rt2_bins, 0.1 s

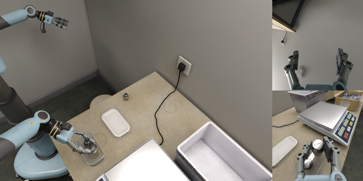R 227 -544 989, 50 -70 -51, -81 -59 1, 36. L 525 301 1019, 73 -49 -48, 40 87 -29, 104. Camera 170 -936 1803, 38 50 -78, 80 -61 1

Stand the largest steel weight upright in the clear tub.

0 128 128 120 128 128 128 197 128 128 128 128 128 128 0
